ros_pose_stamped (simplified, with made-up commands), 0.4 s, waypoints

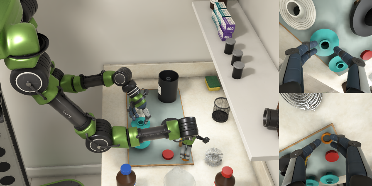R 653 -289 43, 0 0 -100, -62 -78 0, 24, tips 0 -21 146, 12 20 147, -12 20 147. L 517 -50 68, 11 -6 -99, 52 -85 11, 43, tips 0 30 145, 12 -29 147, -12 -29 147. Base. Camera 104 -1242 1304, 25 72 -65, 95 -32 1
right_pose: {position: {x: 0.6531, y: -0.2886, z: 0.0433}, orientation: {x: 0.945, y: -0.328, z: -0.001, w: 0.001}}
right_gripper: {position: 0.0242}
right_thumb: {thumb_x: 0.0000, thumb_y: -0.0213, thumb_z: 0.1458}
right_index: {index_x: 0.0115, index_y: 0.0199, index_z: 0.1468}
right_middle: {middle_x: -0.0115, middle_y: 0.0202, middle_z: 0.1466}
left_pose: {position: {x: 0.5167, y: -0.0501, z: 0.0682}, orientation: {x: 0.960, y: 0.271, z: 0.043, w: 0.045}}
left_gripper: {position: 0.0427}
left_thumb: {thumb_x: 0.0000, thumb_y: 0.0305, thumb_z: 0.1452}
left_index: {index_x: 0.0115, index_y: -0.0292, index_z: 0.1467}
left_middle: {middle_x: -0.0115, middle_y: -0.0295, middle_z: 0.1466}
base: {forward: 0.0000, left: 0.0000, turn_left: 0.000}

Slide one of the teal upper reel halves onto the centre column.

right_pose: {position: {x: 0.6528, y: -0.2883, z: 0.0435}, orientation: {x: 0.945, y: -0.328, z: -0.001, w: 0.001}}
right_gripper: {position: 0.0236}
right_thumb: {thumb_x: 0.0000, thumb_y: -0.0212, thumb_z: 0.1459}
right_index: {index_x: 0.0115, index_y: 0.0200, index_z: 0.1468}
right_middle: {middle_x: -0.0115, middle_y: 0.0193, middle_z: 0.1464}
left_pose: {position: {x: 0.5183, y: -0.0520, z: 0.0518}, orientation: {x: 0.962, y: 0.272, z: -0.001, w: 0.002}}
left_gripper: {position: 0.0425}
left_index: {index_x: 0.0115, index_y: -0.0288, index_z: 0.1466}
left_middle: {middle_x: -0.0115, middle_y: -0.0296, middle_z: 0.1465}
base: {forward: 0.0004, left: -0.0001, turn_left: 0.000}
